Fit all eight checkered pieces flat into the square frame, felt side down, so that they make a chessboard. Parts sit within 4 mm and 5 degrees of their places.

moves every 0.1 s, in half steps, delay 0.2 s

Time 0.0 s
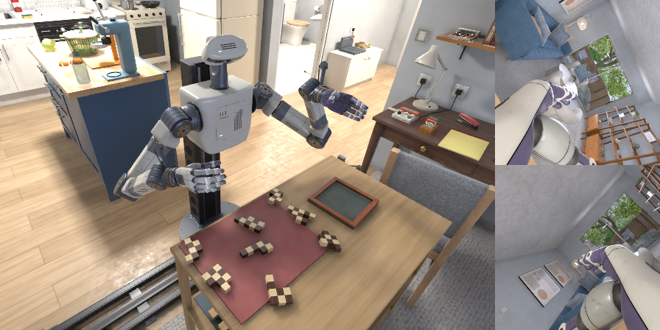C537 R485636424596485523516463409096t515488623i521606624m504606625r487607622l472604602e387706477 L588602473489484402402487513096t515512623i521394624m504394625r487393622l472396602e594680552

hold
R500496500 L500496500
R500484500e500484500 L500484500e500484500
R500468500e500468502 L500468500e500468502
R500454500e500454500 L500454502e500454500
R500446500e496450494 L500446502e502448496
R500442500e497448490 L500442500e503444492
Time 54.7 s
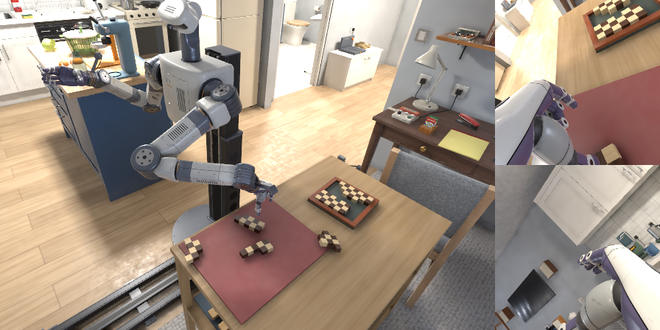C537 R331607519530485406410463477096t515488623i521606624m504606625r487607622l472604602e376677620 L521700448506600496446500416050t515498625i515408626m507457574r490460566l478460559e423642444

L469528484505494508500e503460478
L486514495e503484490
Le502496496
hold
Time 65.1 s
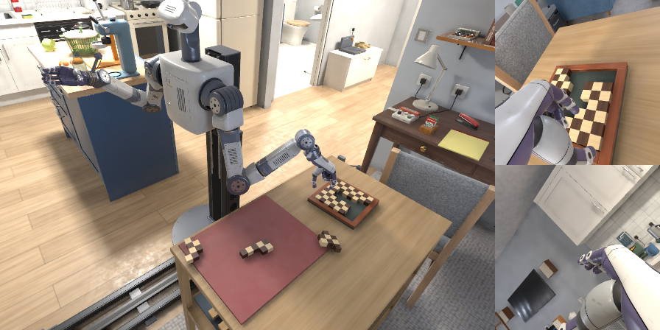C537 R332607519530485406410463477096t515488623i521606624m504606625r487607622l472604602e376677620 L586698479500599485400500503033t515487625i515420626m507457574r490460566l479461560e496697480

L455496459492460499500
L455496459492460497500
L453498459492462497500
L456498463494466500500
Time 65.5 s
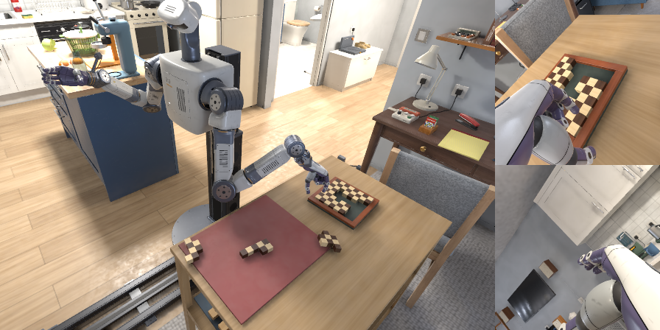C537 R332607519530485406410463477096t515488623i521606624m504606625r487607622l472604602e376677620 L577697471506598479403500475033t515487625i515420626m507457574r490460566l479461560e482694467

L473498476496478500500
hold
L500502500
hold
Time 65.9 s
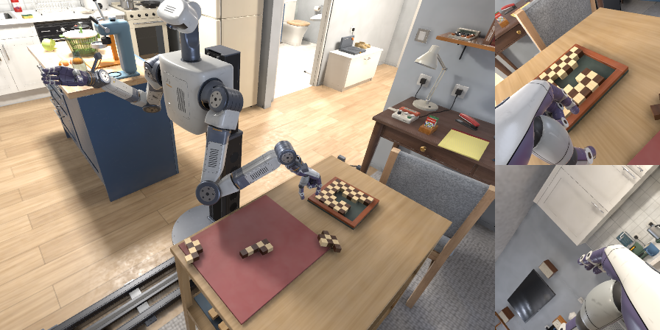C537 R331607518530485406410463477096t515488623i521606624m504606625r487607622l472604602e376677620 L572696465510597477409500460033t515487625i515420626m507457574r490460566l479461560e473690459

hold
hold
L481500483498484500500
L464500468496468498500
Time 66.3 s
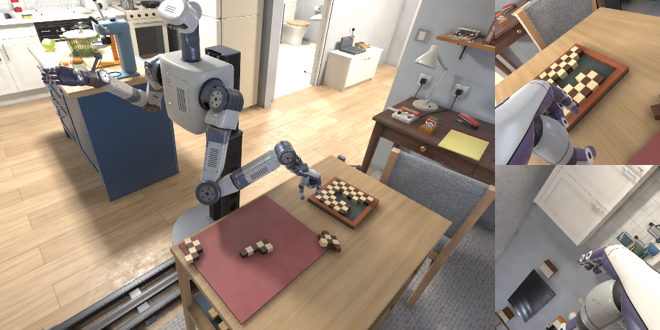C537 R332607519530485406410463477096t515488623i521606624m504606625r487607622l472604602e376677620 L572696466510597477408500460033t515487625i515420626m507457574r490460566l479461560e473690459

L451500457494462496500
L451498457494462496500
L451500459494460496500
L453500459494460494500
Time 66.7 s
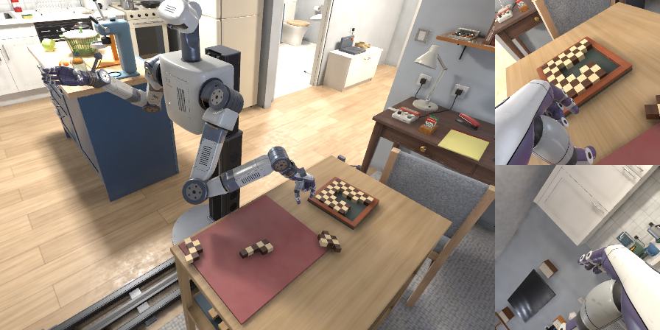C537 R331607518530485406410463477096t515488623i521606624m504606625r487607622l472604602e376677620 L564696458517596477420500440033t515487625i515420626m507457574r490460566l479461560e459681450

L453502457494460494500e431440476
L453502455494460494500e441444480
L453502457494460494500e449448483
L453502457496460494500e457448483
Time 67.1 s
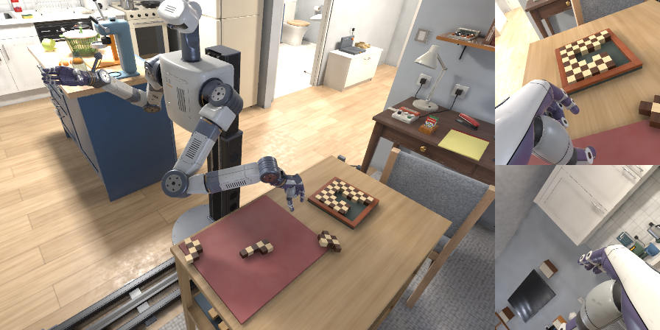C537 R332607519530485406410463477096t515488623i521606624m504606625r487607622l472604602e376677620 L555696450527594480440500420033t515487625i515420626m507457574r490460566l479461560e445669444

L453502459496460494500e461436475
L453504457496460494500e468432472
L455504457496460494500e474432468
L455504457499460492500e484446475
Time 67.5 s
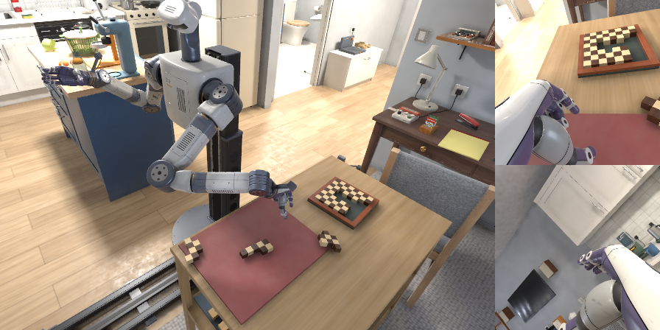C537 R332607519530485406410463477096t515488623i521606624m504606625r487607622l472604602e376677620 L545696441537592486465500406033t515487625i515420626m507457574r490460566l479461560e436656439

L455504457499460492500e491464483
L455506457499462492500e499480490
L455506455499460492500
L453508455501460492500
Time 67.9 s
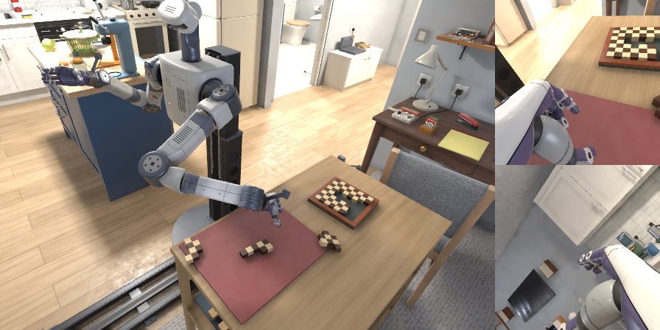C537 R332607519530485406410463477096t515488623i521606624m504606625r487607622l472604602e376677620 L538697434544590495488500401033t515487625i515420626m507457574r490460566l479461560e434649436

L455508457501460492500
L455510457500462494500
L455510455500460494500
L457514455500460494500
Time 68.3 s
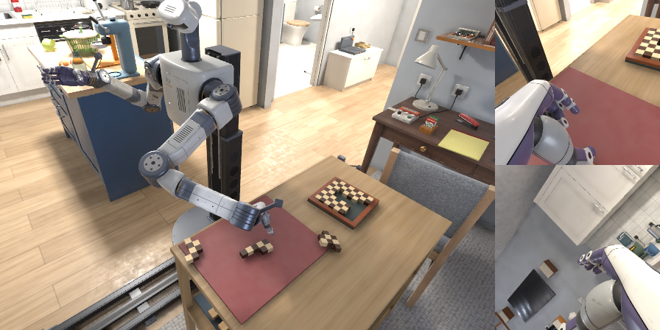C537 R332607519530485406410463477096t515488623i521606624m504606625r487607622l472604602e376677620 L527699424549587510519500402033t515487625i515420626m507457574r490460566l479461560e436646433

L461518459502462494500
L464522464502464494500e532492472
L474524472502472496500
L483522483500478498500
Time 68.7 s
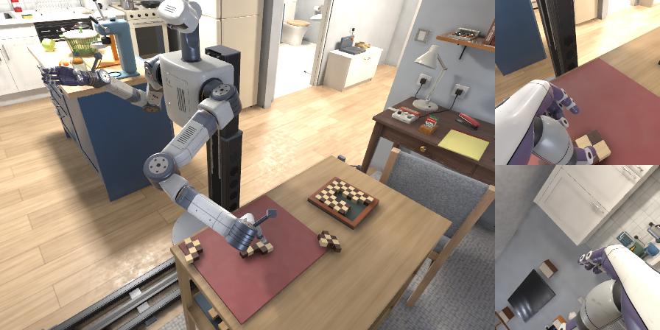C537 R332607519530485406410463477096t515488623i521606624m504606625r487607622l472604602e376677620 L519702416549584524544500410033t515487625i515420626m507457574r490460566l479461560e442645428

L492516494500488498500
hold
hold
hold
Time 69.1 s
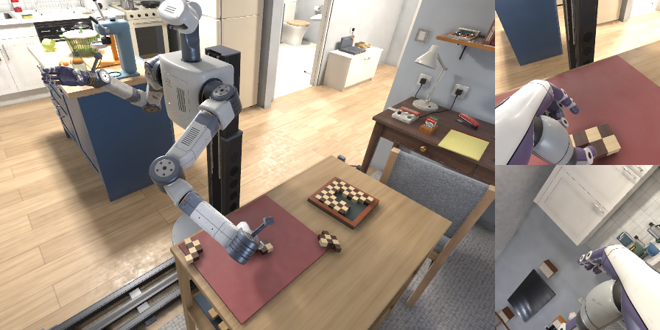C537 R332607519530485406410463477096t515488623i521606624m504606625r487607622l472604602e376677620 L517705414548583530553500415033t515487625i515420626m507457574r490460566l479461560e446646426

L502522500496500506500t500495500i500505500
L502544500495500508500
L502552502495500510500t500495500i500505500
L502542500495500508500t500499500
L500524500t500489498i501512498m500500499r500500499l500500499
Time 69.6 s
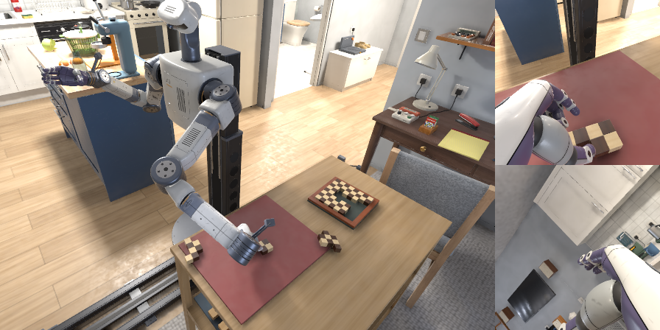C537 R332607519530485406410463477096t515488623i521606624m504606625r487607622l472604602e376677620 L517710414545585528553500415027t515482625i515424626m507457574r490460566l479461560e448648426

L500510500t500498500i500502500m500500501r500500501l501500500
Li500499500r500500501
hold
hold
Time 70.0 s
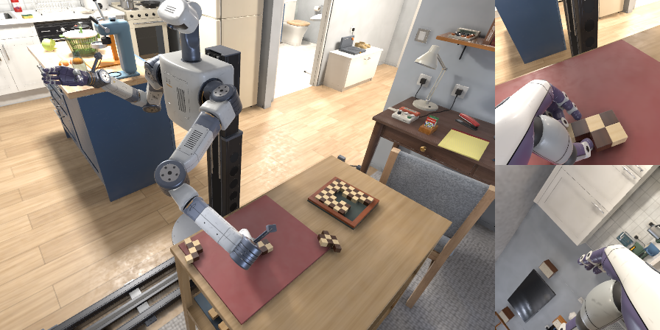C537 R332607519530485406410463477096t515488623i521606624m504606625r487607622l472604602e376677620 L517715414542587527553500415017t515476624i515431625m507457573r490460565l479461559e449649426

Lt500488500i500511500
Lt500489498i501511498m500500499r500500499l500500499
Lt500496500i500504500r500500499l499500500
Lt500500499i500501500r501500500l499500500
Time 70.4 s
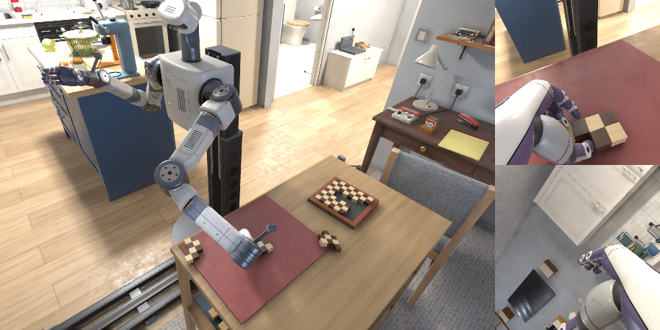C537 R332607519530485406410463477096t515488623i521606624m504606625r487607622l472604602e376677620 L517715414542587526553500415013t515473625i515433626m507457575r490460566l479461560e449649426

Lt502483495i503517495m500500499r500500499l500500499
Lt504467486i506533485m500500497r500500497l501499497
Lt505459479i508539477m500500497
Lm500500497r500500497l501499497
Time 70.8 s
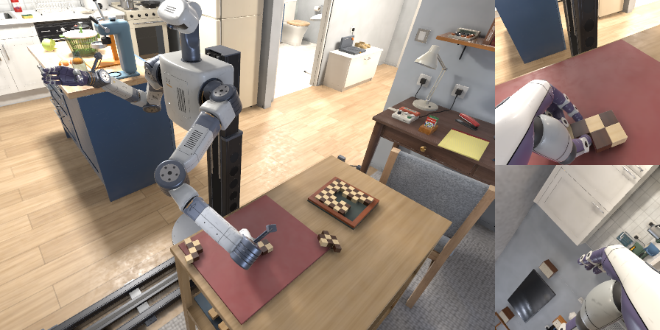C537 R332607519530485406410463477096t515488623i521606624m504606625r487607622l472604602e376677620 L517715414542587526553500415007t515469623i516437625m507457573r490460565l478461559e449649426

L500490500i508539477m500500497r500500497
L500474500m500500497l500500498e492480495
L502460502500506500500t506463481i508537479m500500497r500500497l500500498
L504456504500514500500t505465483i507535481m500500497l500500498
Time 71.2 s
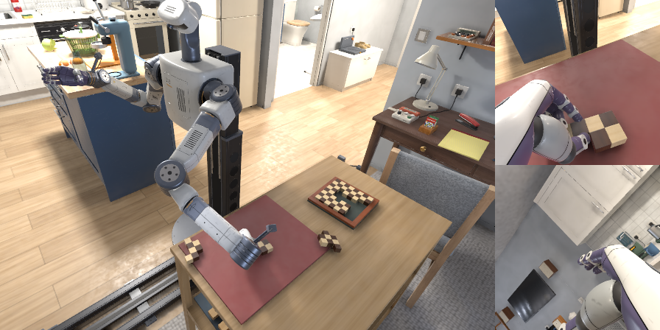C537 R332607518530485406410463477096t515488623i521606624m504606625r487607622l472604602e376677620 L517714414542587526553500415005t515468623i516438625m507457569r490460561l479460555e448648425

L511462509500524500500t504468485i506533483m500500497r500499497l500499498
L519474511500532500500t504469487i506531485m500500497l500499498
L525486514500538500500t504471488i505530486m500499498
L529492516500542500500t504472488i505529487r499499499l500499499
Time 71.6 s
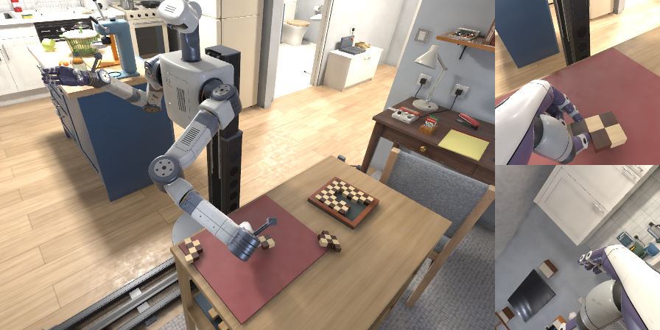C537 R332607519530485406410463477096t515488623i521606624m504606625r487607622l472604602e376677620 L519706415545587521543500410006t515468623i516438625m507457565r490459558l478459553e443646428

L529494516500542498500t504472489i505528488m500499499e468512530
L531494518500542498500t504473489r500499499
L531494518500540498500i505528488r500498499
L533494518500540500500t504474490i505526489e475498522
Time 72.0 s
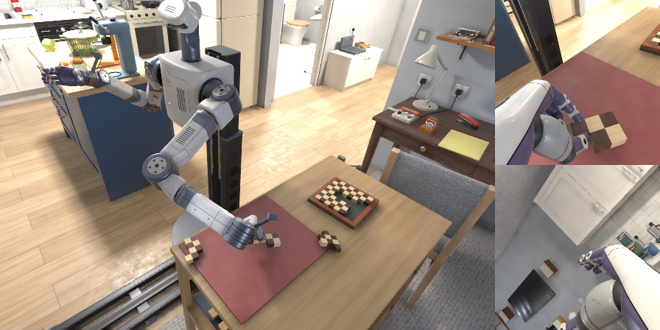C537 R332607519530485406410463477096t515488623i521606624m504606625r487607622l472604602e376677620 L525704418549587507515500401007t515468623i515438625m507455563r490458557l478458551e436648434

L533496516500540500500e475474508
L533496516500542498500t503475490e476456498
L533496518500542498500i505525489e480452495
L535494520500540498500e487448487
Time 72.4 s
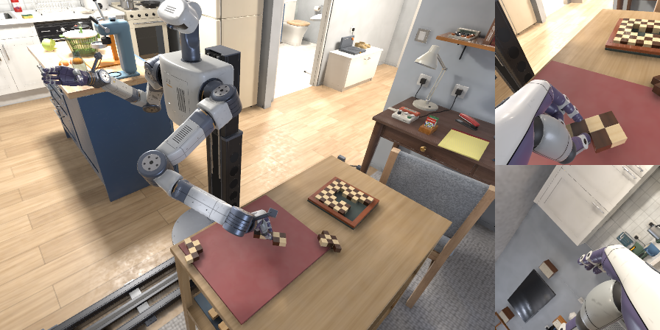C537 R332606519530485406410463477096t515488623i521606624m504606625r487607622l472604602e376677620 L532703421549587493487499401007t515469624i515438625m507455563r490457556l478458551e431645436

L537496520500540500500e495456484
L537498518500540500500t503473489i505527488e501470486
L537498518500540500500e507480486
L539498519500542500500e511480481
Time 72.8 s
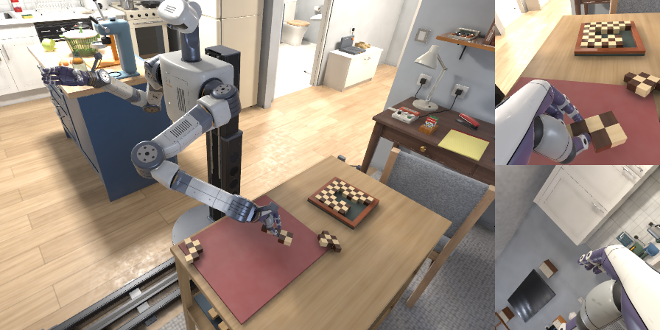C537 R332607519530485406410463477096t515488623i521606624m504606625r487607622l472604602e376677620 L539702424545587479459500409007t515469623i515438625m507455563r490457556l478458551e430636433

L541498521500542498500
L541498523500540498500
L543496523500538498500
L545498521500540500500
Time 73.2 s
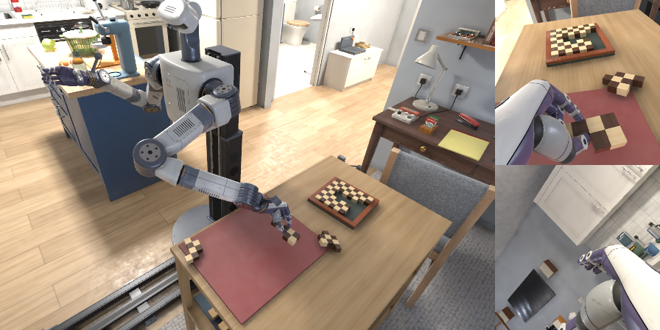C537 R332607519530485406410463477096t515488623i521606624m504606625r487607622l472604602e376677620 L546702427537587467435499424007t514468623i517438625m507455563r490457556l478458551e434635430

L543498517500542500500t505473489
L545498519500544500500
L547498519500544500500
L549498519498542500500
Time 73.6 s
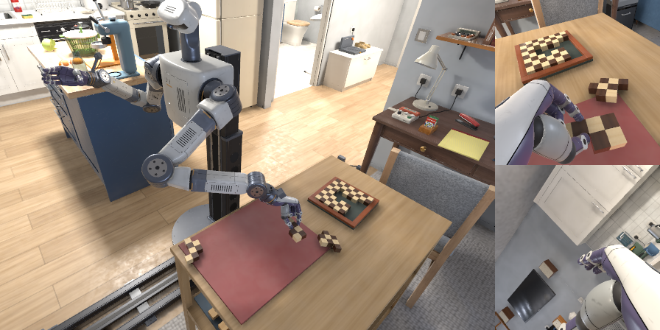C537 R331607519530485406410463477096t515488623i521606624m504606625r487607622l472604602e376677620 L555702432527587459416500445007t515468623i517438625m507455563r490457556l478458551e439660440

L551498521498542500500
L551500523500542500500
L553500523500542500500
L555500524498540502500
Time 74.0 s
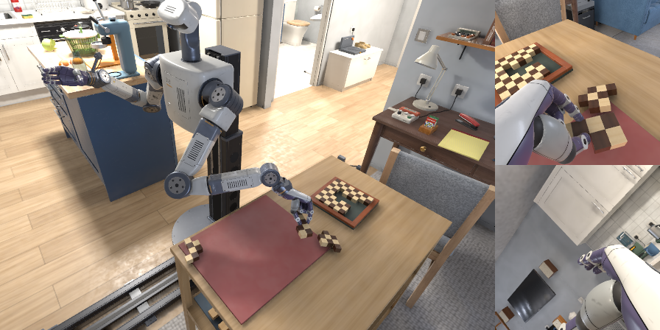C537 R332607519530485406410463477096t515488623i521606624m504606625r487607622l472604602e376677620 L563702435516587453405500469007t515468623i517438625m507455563r490457556l478458551e451677449

L559500524498540502500
L560500526500542500500t506473489
L562500528500542500500
L566500528498540500500
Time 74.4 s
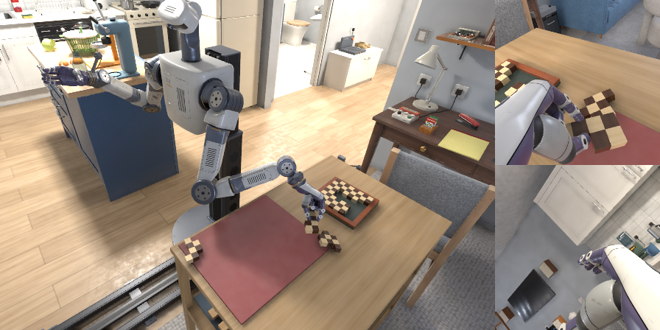C537 R332607519530485406410463477096t515488623i521606624m504606625r487607622l472604602e376677620 L575702440500587450400500501007t515468623i517438625m507455563r490457556l478458551e478693464

L570500529498540500500
L574500531500540500500e618502574
L578500533500540500500e620492594
L586502536500542500500e625478616
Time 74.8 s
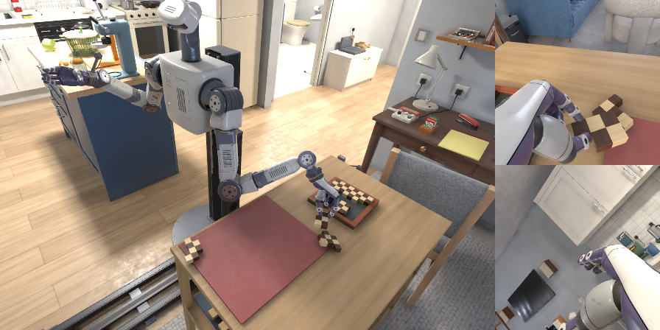C537 R332607519530485406410463477096t515488623i521606624m504606625r487607622l472604602e376677620 L587702446485587452404500530007t517469624i517438625m507455563r490457556l478458551e501695477

L594504540500540500500e626458624
L603508543500538500500e629436620
L601510543498532500500e618422598
L592512540498524500500e602418571
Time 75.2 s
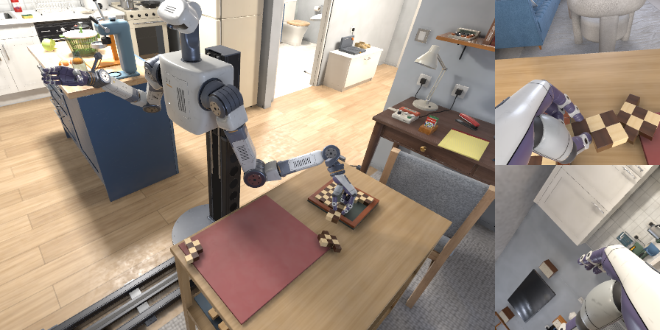C537 R332607519530485406410463477096t515488623i521606624m504606625r487607622l472604602e376677620 L605702453472587459417500556007t517469624i517438625m507455563r490457556l478458551e527687501

L574514533498516500500e578430541
L553520523500510498500
L531518512
L514510505
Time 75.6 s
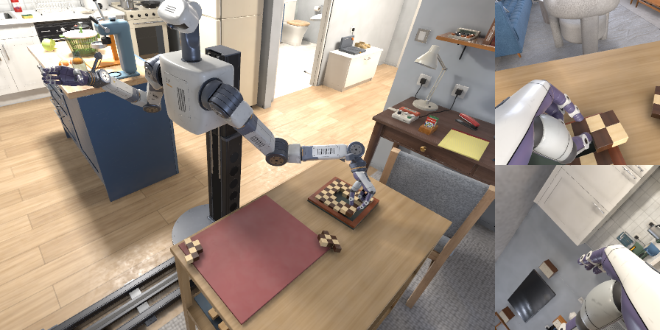C537 R332607519530485406410463477096t515488623i521606624m504606625r487607622l472604602e376677620 L622705461465586463428500569007t517469624i517438625m507455563r490457556l478458551e544673511

L504502500500500500500
hold
hold
L500508500498500498500
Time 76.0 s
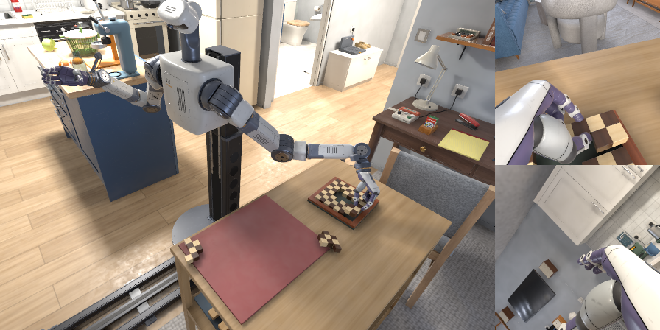C537 R332607519530485406410463477096t515488623i521606624m504606625r487607622l472604602e376677620 L624706462465586464429500570007t517469624i517438625m507455563r490457556l478458551e546672510

L500516500496500498500e500498506
L500516500e501496510
L502510502e503494510
L500508502e502498506
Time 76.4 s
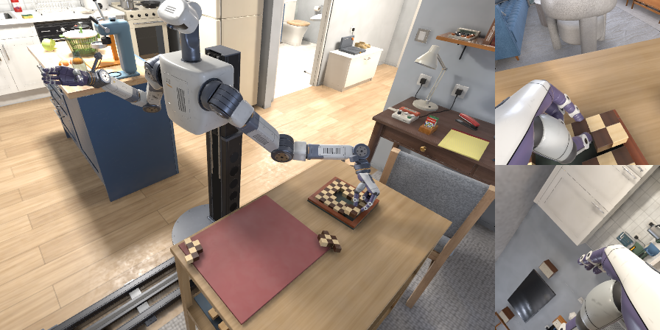C537 R332607518530485406410463477096t515488623i521606624m504606625r487607622l472604602e376677620 L624708462465586463429502571007t517469624i517438625m507455563r490457556l478458551e546671511

L500508500e500500502
L498508502
L498506504
L498504504
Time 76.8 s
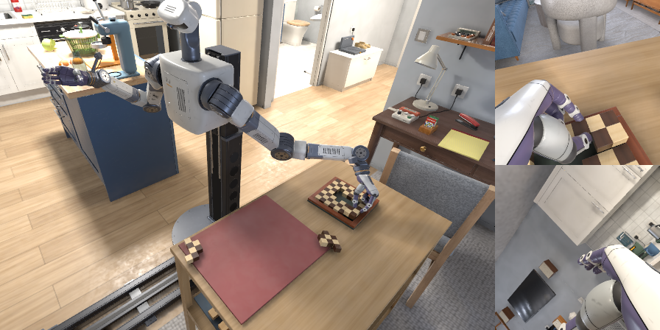C537 R332607519530485406410463477096t515488623i521606624m504606625r487607622l472604602e376677620 L624710462465586463429502570007t517469624i517438625m507455563r490457556l478458551e546671512

L498506502
L500508500
L500510500
L500508498
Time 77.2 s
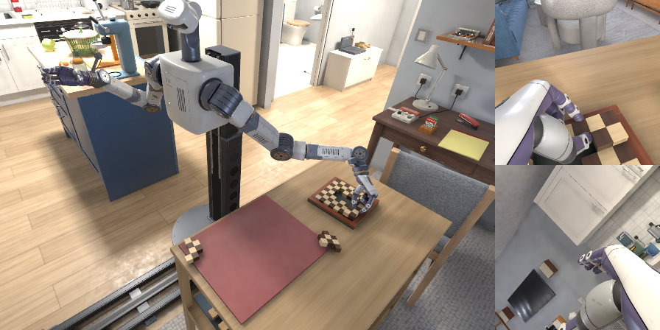C537 R332607519530485406410463477096t515488623i521606624m504606625r487607622l472604602e376677620 L624711463466586463429502570007t517469624i517438625m507455563r490457556l478458551e545672512

L500508498
hold
hold
hold
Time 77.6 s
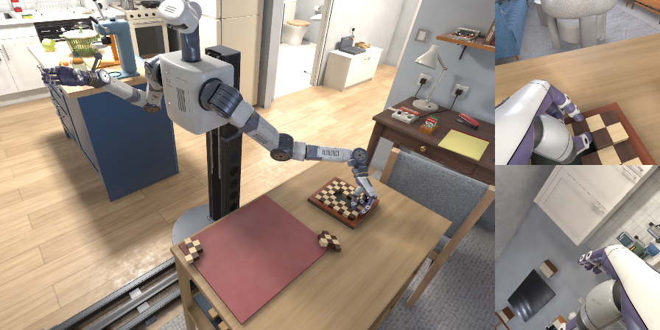C537 R332607519530485406410463477096t515488623i521606624m504606625r487607622l472604602e376677620 L624713463465586463429502570007t517469624i517438625m507455563r490457556l478458551e545672511

Lt502486496i501515495
Lt501500500i500501500
Lt500502500i500498500
Lt500504500i501496500
Lt499510500i500490500m500501503r500501502l500501501
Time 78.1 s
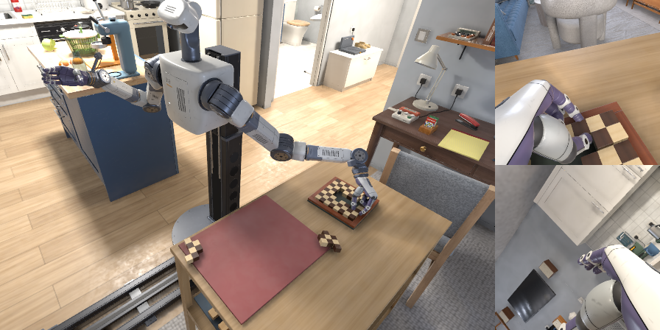C537 R332607519530485406410463477096t515488623i521606624m504606625r487607622l472604602e376677620 L624713462465586463429502570009t517470624i517437626m507455563r490457556l478458551e545672512

Lt499519500i499481500m500501506r500500504l501502505
Lt499515500i499485500m499500506r500501504l500501503
Lt499509500i499492500m499500506r500503504l501502503
L498500502500500502500t499508501m500500505r500503504l501502503
